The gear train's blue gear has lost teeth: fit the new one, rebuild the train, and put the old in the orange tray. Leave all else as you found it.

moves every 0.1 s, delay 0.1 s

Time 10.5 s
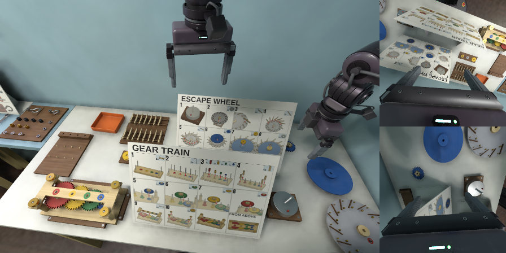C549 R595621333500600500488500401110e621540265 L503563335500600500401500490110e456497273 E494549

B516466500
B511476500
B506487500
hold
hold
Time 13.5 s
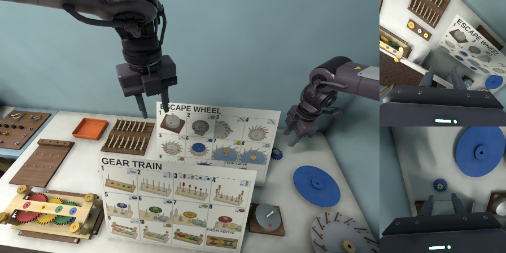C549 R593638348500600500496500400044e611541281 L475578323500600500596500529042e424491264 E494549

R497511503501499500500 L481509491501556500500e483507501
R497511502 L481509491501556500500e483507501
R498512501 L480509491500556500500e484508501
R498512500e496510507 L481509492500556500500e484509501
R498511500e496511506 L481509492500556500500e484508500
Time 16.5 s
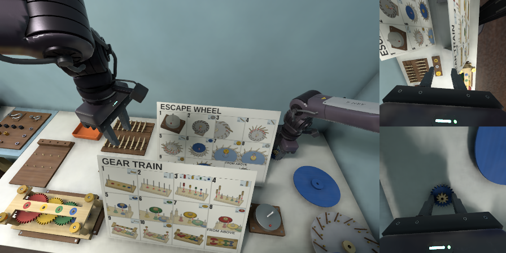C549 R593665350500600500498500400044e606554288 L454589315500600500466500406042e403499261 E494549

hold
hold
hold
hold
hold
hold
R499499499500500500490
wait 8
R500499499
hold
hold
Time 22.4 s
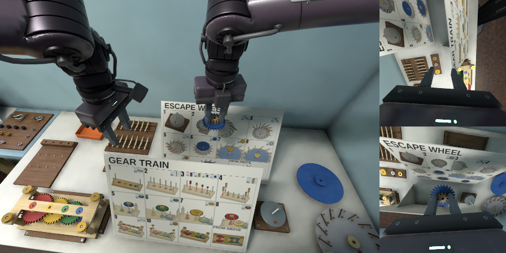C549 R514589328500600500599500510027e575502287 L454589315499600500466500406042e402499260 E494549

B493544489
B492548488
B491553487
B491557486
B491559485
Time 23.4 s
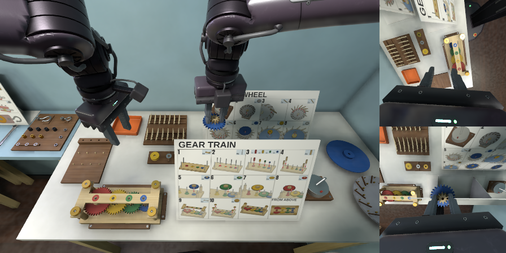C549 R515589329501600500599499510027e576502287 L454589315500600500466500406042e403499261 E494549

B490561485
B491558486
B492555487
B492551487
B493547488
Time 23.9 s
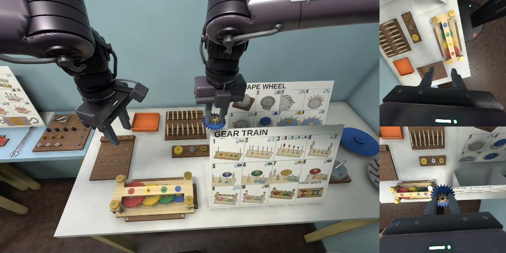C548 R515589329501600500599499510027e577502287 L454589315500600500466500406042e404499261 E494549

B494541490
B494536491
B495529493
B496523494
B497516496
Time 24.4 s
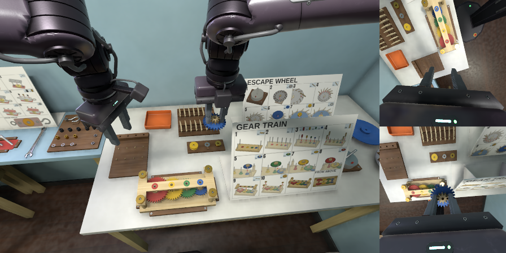C548 R515589329501600500599499510027e577502287 L454589315500600500466500406042e404499261 E494549

B499509498
hold
hold
hold
hold
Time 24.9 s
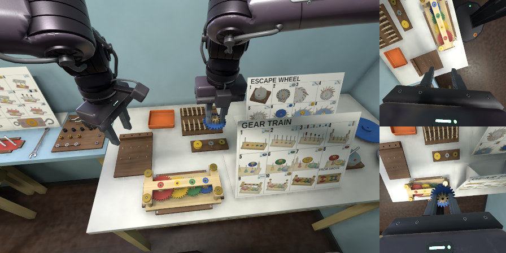C549 R515589329501600500599499510027e577502287 L454589315500600500466500406042e404499261 E494549

hold
hold
hold
hold
hold
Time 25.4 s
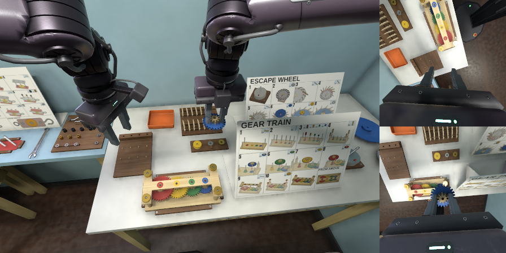C549 R515589329501600500599499510027e577502287 L454589315500600500466500406042e403499261 E494549

R492512502 L498509497
R482526505 L495521494
R473540509 L491533493e486521513
R467548512 L489542493e483528516
R464553512 L487547491e482533516
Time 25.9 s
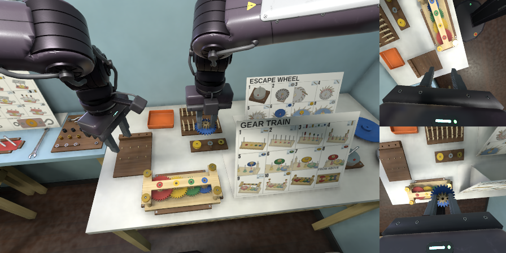C548 R508599331501600500599499510027e569507294 L452597314500600500466500406042e399504264 E494549

R464554511 L488547489e484532513
R467555510501500501500 L489545489e485534512
R472556509 L491541490e487531510
R480559507 L493532492e491526508
R487562505501500501500 L496522495e492522505
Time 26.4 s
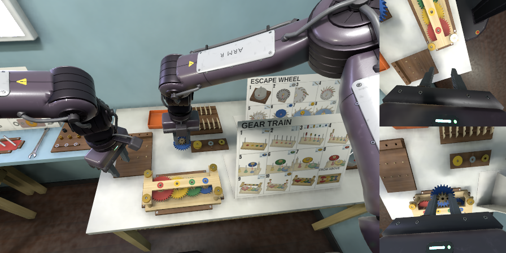C549 R490630337501600499599499510027e549525305 L446623309500600500466500406042e391521270 E494549

R495563502e485550509 L499511497
R500559500e492552507
R502546499e496545504
R503531499501500501517
R503516499
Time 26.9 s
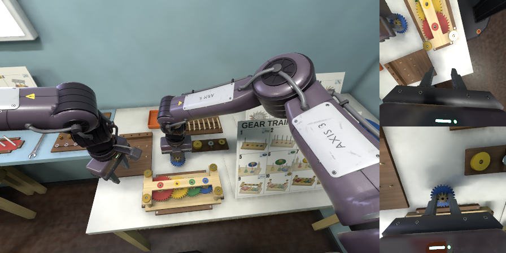C549 R486661339500600500599500510027e541549309 L445629307500600500466500406042e389526270 E494549

hold
R501501499
hold
hold
hold
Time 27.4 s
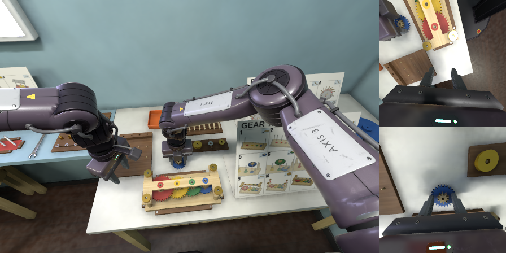C549 R486665339500600500599500510044e541553309 L444629308500600500466500406042e389527271 E494549

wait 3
L503499500
hold
hold
L502499499
hold
R501500499
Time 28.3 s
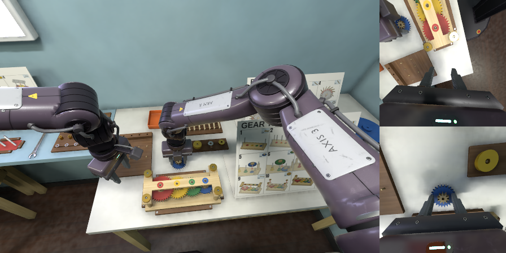C549 R486665339500600500599500510044e541553309 L445629308500600500466500406042e389527271 E494549

R501492499 L503500500
R501481499 L506501502
R502466498500501500500 L509501503
R504453496500501500497 L512502504
R512451488500504500500 L515503506
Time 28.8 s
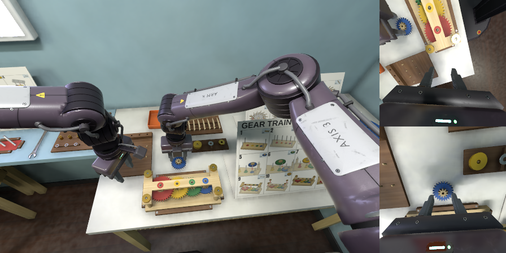C549 R486655338500600500600500510044e543547309 L448629309500600500466500406042e391527273 E494549

R522459477499509500500 L517503507
R531473467499513500500e538482497 L519504508
R537488460499515499500e540490496 L520506509500501500500
R540497457499516499500e541496494 L519508509
R540500457500517500500 L515510507500500500500
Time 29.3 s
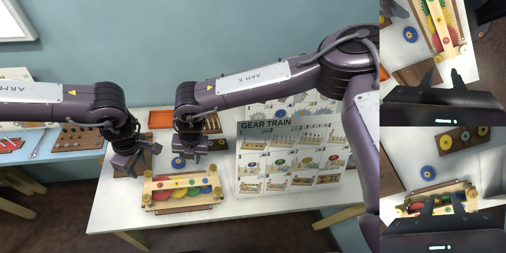C549 R500640323500600500599500489041e562535308 L457633314500600500466500406042e399528281 E494549

R538500458500516500500 L510511504
R536499459499515499500 L505511502
R530500465499513499500 L502510500
R522500474500509500500 L500508499
R513500485500505500500 L500505499
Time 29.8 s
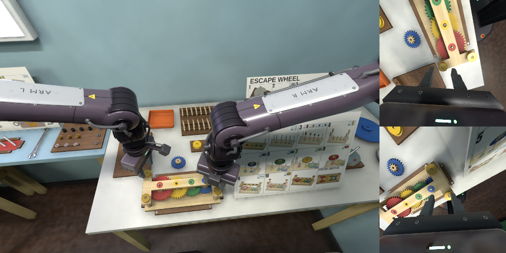C549 R519639303500600500592500462041e583536303 L460638316500600500466500406042e404531286 E494549

hold
hold
hold
hold
R500499498
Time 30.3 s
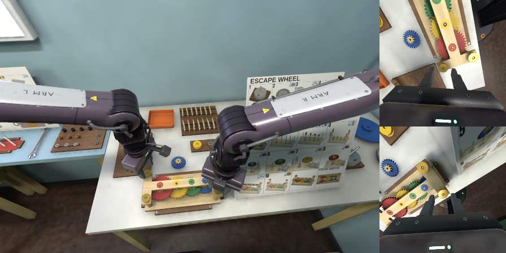C549 R521639301500600500591500459041e587536301 L461639316500600500466500406042e404532286 E494549

hold
L499499498
hold
hold
R500501499 L500501499
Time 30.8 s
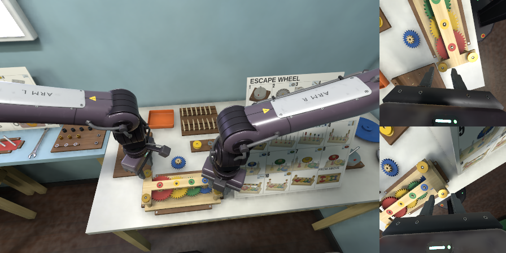C549 R521639301500600500591500459041e586536301 L460639316500600500466500406042e404532286 E494549

R501507500 L500506499
R501513500 L500512499
R501514500e496506503 L500515499500499500500
R500512499e496505503 L500514499
R500507498e498504502 L500507499
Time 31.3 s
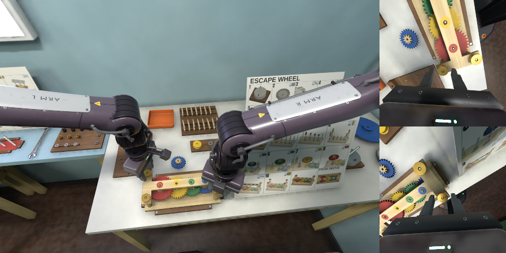C549 R521644301500600500591500459041e585538302 L460644316500600500467500406042e404535287 E494549

hold
R500500499500500500500
R500499499500500500478 L500500498500500500477
L500500499
hold
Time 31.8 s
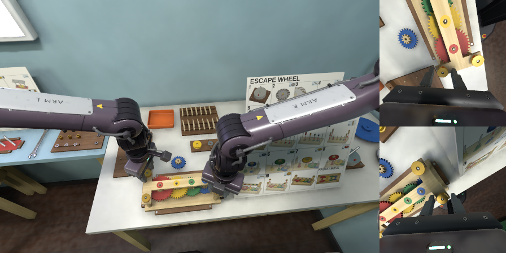C549 R521646301500600500591500460041e585540303 L460646316500600500467500406042e405536288 E494549

hold
R500500499
hold
hold
hold
R500500499500476500490 L500499499501476500490
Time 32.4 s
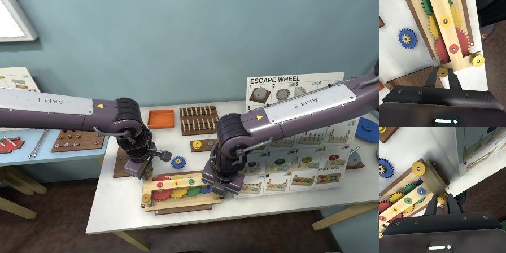C549 R521646301500600500591500459027e585540302 L460646316500600500467499406027e405536288 E494549

R500500499500451500500e494491501 L500499499501451500500
R500500499500442500500 L500499499500442500500
R500500499500442500500 L500499499500442500500e496512500
R500500499500441500500e498499501 L500499499500442500500
R500500499500441500500 L500499499501441500500
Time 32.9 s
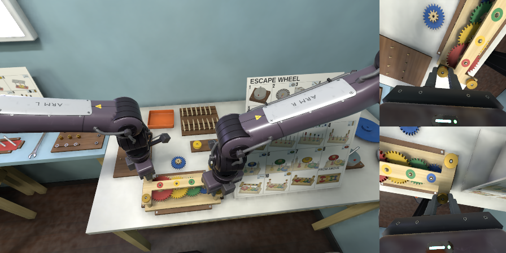C549 R521646301500600500588500548027e583536303 L460646316500600500554500416026e402542287 E494549

R500500499500442500500e499502501 L500499499501441500500
R500500499500442500500e502503500 L500499499500442500500
R500500499500442500500 L500499499500442500500
R500500499500442500500e498499501 L500499499500442500500e499510501
R500500499500441500500e501501501 L500499499500441500500
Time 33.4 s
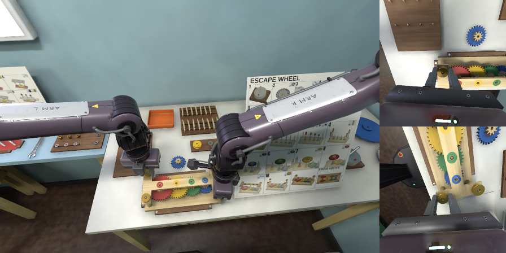C549 R521646301500600500497500600027e582535303 L460646316500600500599500511026e399548286 E494549

R500500499500441500500 L500499499500441500500e503499501
R500500499500442500500e501502500 L500499499500442500500
R500500499499446500510 L500499499500446500510e503501501
R500500499499464500506 L500499499500464500505
R500500499500488500500 L500499499500488500500
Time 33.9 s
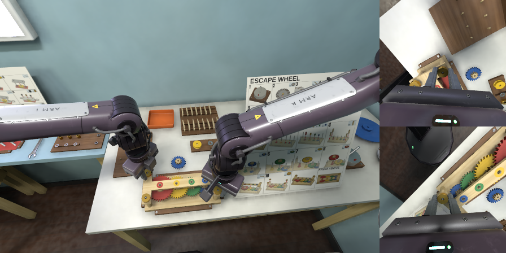C549 R521646301500600500412500548027e582535303 L460646316500600500541500591026e399549286 E494549

R500500499500520500500 L500499499500520500500
R500500499500545500500 L500499499500546500500e506491503
R501500499500556500500 L501500499500556500500
R501499499500559500500 L501499499500558500500
R500499498500559500500 L500499498500559500500e505488502
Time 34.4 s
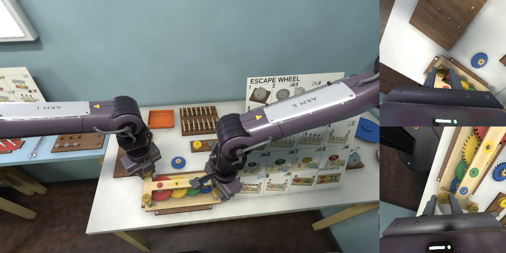C549 R521646301500600499456501590033e584538303 L460646316500600500586500551031e400547286 E494549

R500499499501558500500 L500499498500558500500
R500500499500558499500 L500500499500558500500
R500500499500558500500e502509500 L500500499500558500500e506487502
R500500499500558500500 L500499500500558500500
R500499499500558500500 L500499499500559500500
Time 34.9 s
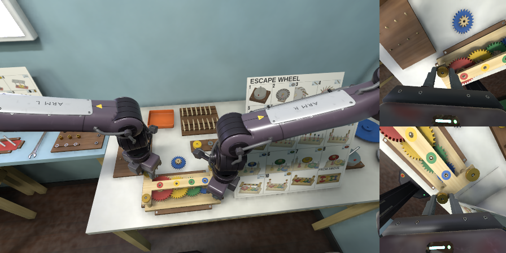C549 R521646301500600500560500580033e587544302 L460646316499600500584500446031e403540287 E494549

R500499499500559499500 L500499499500558499500e508486501
R500499498500559499500 L500499499500558499500
R499499498500558500500e502507499 L500499499500558500500
R500500499500554500487 L500499499500555500488e503497501
R500499499500536499500 L500499499500536500500
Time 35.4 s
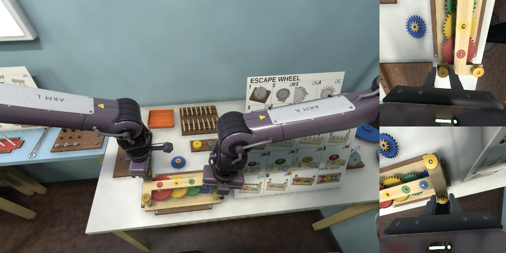C549 R521645301500600499598500482033e589548301 L460645316499600500489500401031e407532288 E494549

R499499499500512499500 L499500499500511500500
R499500499500480500500 L499500498500480500500
R500500499500454501500 L500499499500455500500
R500500499501443501500 L500499499500444500500
R500500499501442500500 L500499499501441500500
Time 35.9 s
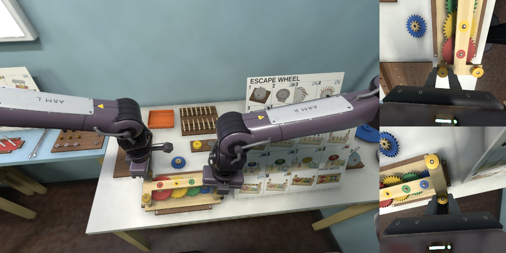C549 R521646301500600499600500505027e589549302 L460646316500600500513500401027e406535288 E494549

R500500499500442500500e495490502 L500499499501441500500
R500500499500442500490 L500499499500442500490
R500500499500442500500 L500499499500442500500e497512500
R500500499500442500500 L500499499500442500500
R500500499500441500500e497489501 L500499499500441500500
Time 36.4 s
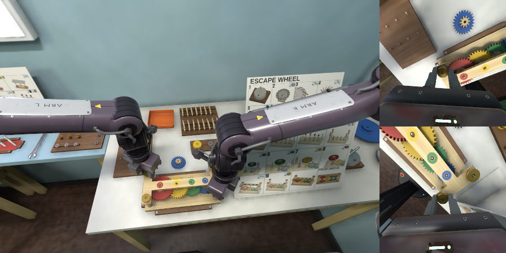C549 R521646301500600500540500592027e587544302 L460646316500600500594500467027e402543287 E494549

R500500499500441500500 L500499499500441500500
R500500499499442500500 L500499499501442500500e497510499
R500500499499442500500 L500499499501442500500
R500500499499441500500 L500499499500442500500e498508500
R500500499500445500510e495494501 L500499499500445500510e502499501
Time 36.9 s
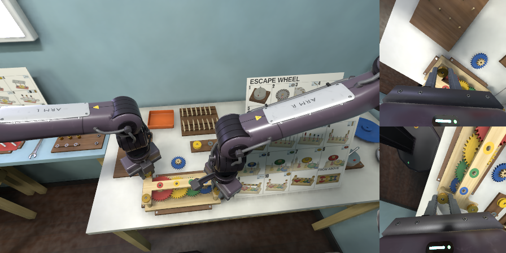C549 R521646301500600500436500577027e584539303 L460646316500600500572500570026e399550286 E494549

R500500499500464500505e495493500 L500499499500464500505
R500500499499489500500 L500499499500488500500
R500499499499520500500 L500499499500520500500
R500499499500546500500 L500499499500546500500e506488503
R501500498500556500500 L501499498500556500500
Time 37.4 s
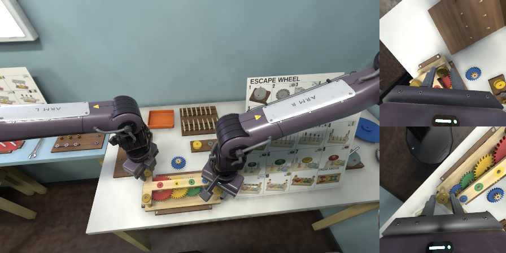C549 R521646301500600499422500563032e583536303 L460646316500600500557500582036e400549286 E494549

R501499498500558500500 L501499499500558500500
R500499499500559500500 L500500498500559500500
R500499500501559499500e502508500 L500500499500559500500e507488503
R500500499500558499500 L500499499500558500500
R499500499500558500500 L500499499500558500500
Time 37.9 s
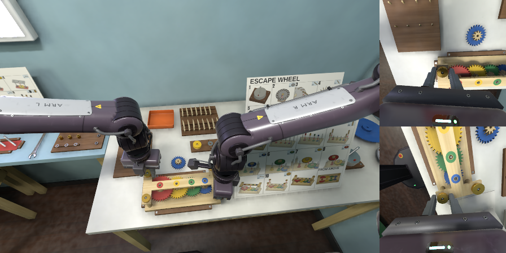C549 R521646301500600500521500598032e586542302 L460646316499600500599501487031e402542287 E494549

R500500499500558500500 L500499499500558500500e508486502
R501499499500558499500 L500499499500558500500
R500499499501558499500e502508500 L500499499500558500500
R500500498501558500500 L500500499500558500500
R499499498500559500500e502507499 L499499498499559500500e504494501
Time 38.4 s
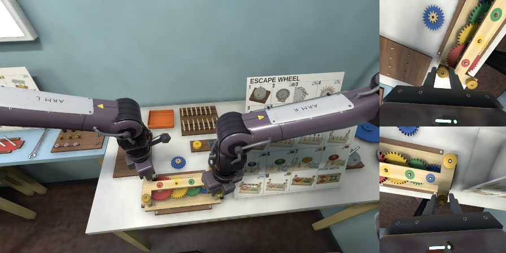C549 R521646301500600500597500526032e588547302 L460646316499600500533501406031e406534288 E494549

R500499499500555500488 L500499499500555500488
R500499500500536500500 L500500499500536500500
R500500499500512500500 L500499499500512500500
R500500499500480500500 L499499499500480500500
R500500498500454500500e495492502 L499499499500454500500
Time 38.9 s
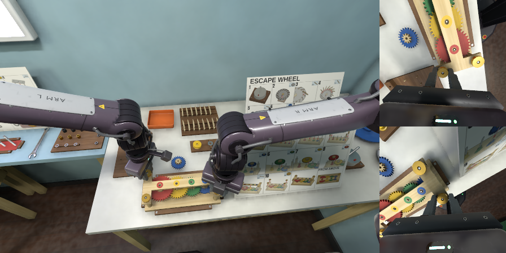C549 R521646301499600500594500466027e590551301 L460646316500600500473500404027e408532288 E494549

R500499498500443500500 L499499499500443500500
R500499498500441500500 L499499499500441500490
R500499498500441500500 L499499499500441500500
R501499498500442500490e494488502 L499499499500442500500
R501499498500442500500 L500499499500442500500
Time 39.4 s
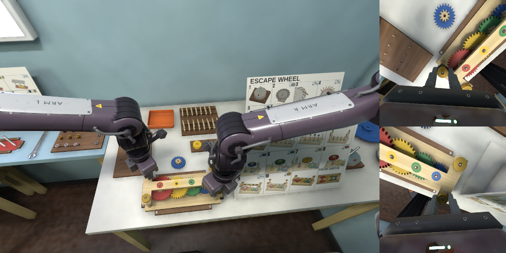C549 R521646301500600499575500566027e588547302 L460646316500600500571500430026e403539287 E494549

R501500498500441500500 L500499499500442500500
R501499499500441500500 L500499499500441500500e497511499
R501499499500442501500 L500499498500441500500
R501499499500442501500e495489500 L500499498500442500500
R501499499500442500500 L500499499500442500500
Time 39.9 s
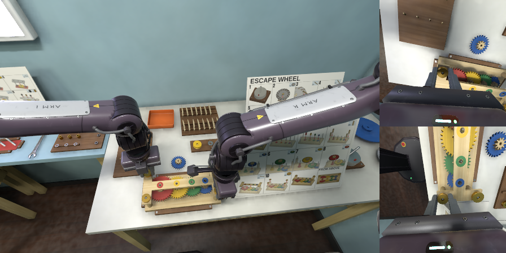C549 R521646301500600500475500597027e586541302 L460646316500600500595500532026e400546286 E494549

R500500499500441500500 L500499499500441501500
R500500499500445500510 L500499499500445501510e501506501
R500500499500464500506 L500499499500464500505
R500500499500484500500 L501499499500485500500
L501499500500496501500
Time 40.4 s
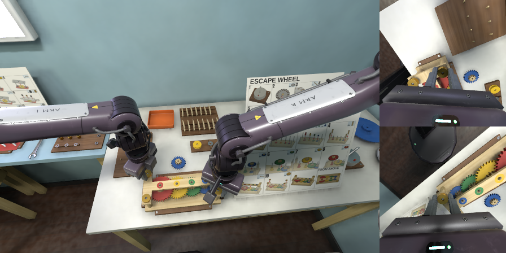C549 R521646301500600500410500543028e583536303 L460646316500600500535500594026e399551286 E494549

hold
L500499499500500500500
hold
R500499499
L500500498
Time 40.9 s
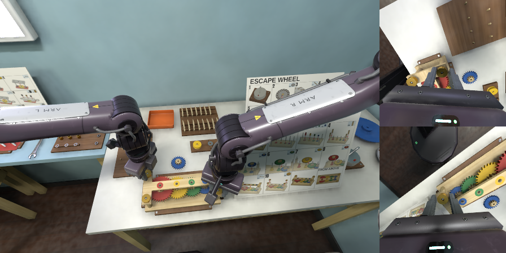C549 R521646301500600500409500541033e583536303 L460646316500600500534500594031e399551286 E494549

hold
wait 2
R500499499500524500500 L500499499500525500500e504494502
R500499499500549500500e503508500 L500499499500549500500
R500499498500558500500 L501499499500557500500
R500500499501558500500 L500499499500558500500
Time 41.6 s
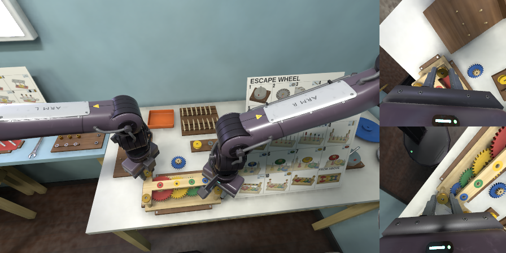C549 R521646301500600499429501571033e584538303 L460646316500600500565500576031e400548286 E494549

R501500499501558500500 L500500499500559500500
R500499499500558500500e504509499 L500499499500559500500e506487502
R500499499500559500500 L500499498500558500500
R500499499500558499500 L500499499500558500500
R500500499500558500500 L500499499500559500500e508486502
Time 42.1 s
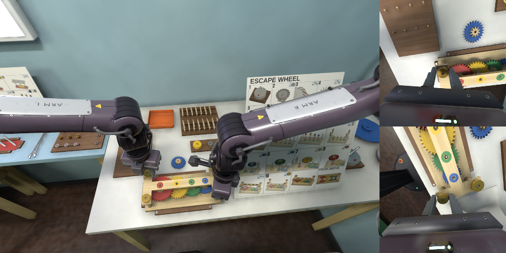C549 R521646301500600500531500595033e587543302 L460646316499600500597501476031e402541287 E494549

R500500499500558500500 L500499499500558499500
R500499499500559500500e500506500 L500499499500558500500
R500500499500559499500 L500499499500559500500
R499500499500558500500 L500499499500558500500
R500500498500554500487 L500500499499554500488e504498501
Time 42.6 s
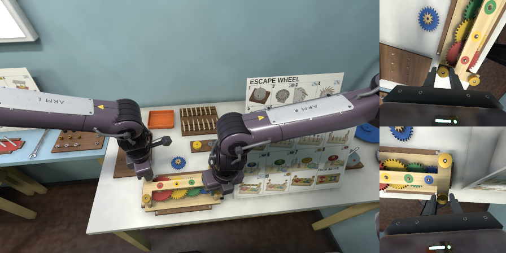C549 R521647301500600500599500514033e588548302 L460646316499600500522500402031e406534288 E494549

R500499499500536499500 L500499499500536500500
R500499499500512499500 L500499499500512500500
R500499499501480500500 L500499499500480500500
R500499499501454500500e498492501 L500500499500454500500
R500499498500443500500 L500500499500444500500
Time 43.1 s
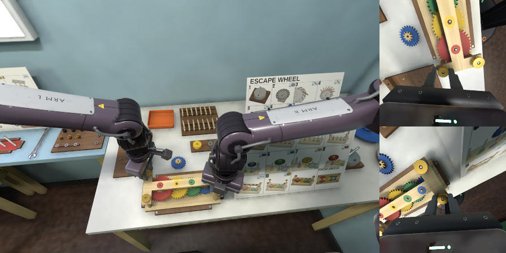C549 R521646301500600500597500474027e589551301 L460646316499600500482500402027e406534288 E494549

R500499498500442500500e495489502 L500500499500442500500
R500499499500442500490 L500500499501441500500
R500499499500442500500 L500500499501441500490
R500499499500442500500 L500500499500441500500
R500499499500441500500e495490501 L500500499500442500500
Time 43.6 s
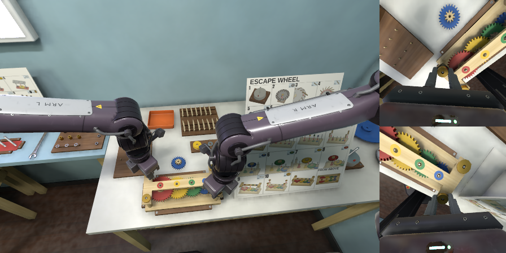C549 R521647301500600500568500573027e588546302 L460646316500600500579500438026e402542287 E494549

R500499499500441500500 L500500499500442500500e497511499
R500499499500442500500 L500500499500442500500
R500499499500442500500 L500500499500441500500
R500499499500442500500e494488501 L499500499500441500500
R500499499500442500500 L499500499500442501500e501504501
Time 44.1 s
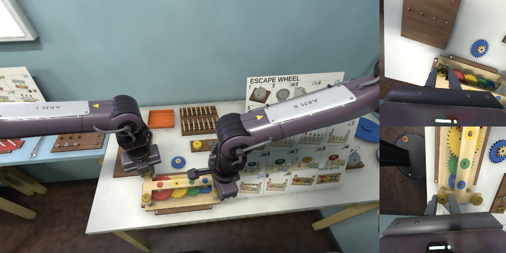C549 R521646301500600500464500593027e585540303 L460645316500600500590500543026e399548286 E494549

R500499499500445500510 L499500499500446501510e503498502
R500499499500464500505 L499500499500464500505
R500499499500488500500 L499500499500488500500
R500499499500520500500 L500500499500520501500
R500499499500546500500 L501499498500546501500e507490504
